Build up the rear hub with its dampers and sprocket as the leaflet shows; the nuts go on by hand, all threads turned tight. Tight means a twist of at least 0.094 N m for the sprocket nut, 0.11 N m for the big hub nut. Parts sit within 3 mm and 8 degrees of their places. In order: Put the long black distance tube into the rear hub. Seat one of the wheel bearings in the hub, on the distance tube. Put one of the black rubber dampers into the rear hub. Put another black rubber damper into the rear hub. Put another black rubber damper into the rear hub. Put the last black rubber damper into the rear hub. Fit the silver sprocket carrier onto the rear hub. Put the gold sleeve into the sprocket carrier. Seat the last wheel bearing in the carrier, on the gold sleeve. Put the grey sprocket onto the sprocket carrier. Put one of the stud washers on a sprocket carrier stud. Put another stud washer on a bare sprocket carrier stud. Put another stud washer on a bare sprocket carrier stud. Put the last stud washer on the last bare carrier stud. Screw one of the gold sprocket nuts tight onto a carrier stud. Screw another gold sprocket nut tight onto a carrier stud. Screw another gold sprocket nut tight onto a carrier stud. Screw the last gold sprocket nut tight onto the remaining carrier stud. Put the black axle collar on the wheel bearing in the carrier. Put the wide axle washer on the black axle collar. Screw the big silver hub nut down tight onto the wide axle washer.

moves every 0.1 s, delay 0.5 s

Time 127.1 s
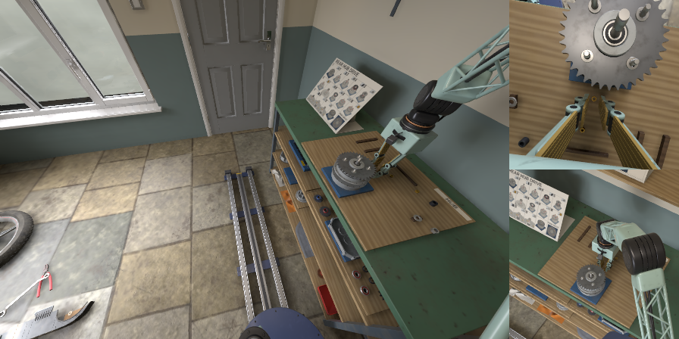C550 R637648373500600500476500597025e596483298

R499511500500496500500
R499513500500496500500
R499510500
R500505500
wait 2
R500500500500500500483
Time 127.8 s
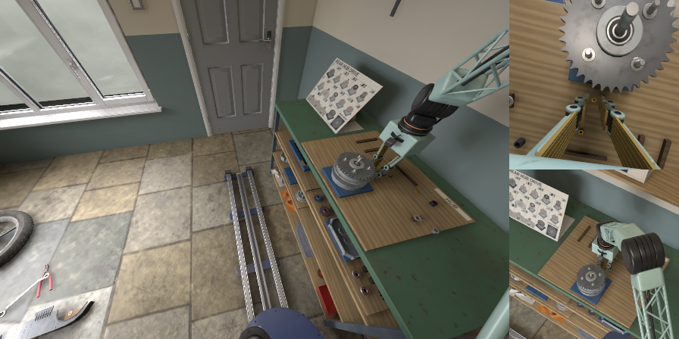C550 R636651373500600500473500596025e597483298

hold
hold
hold
hold
hold
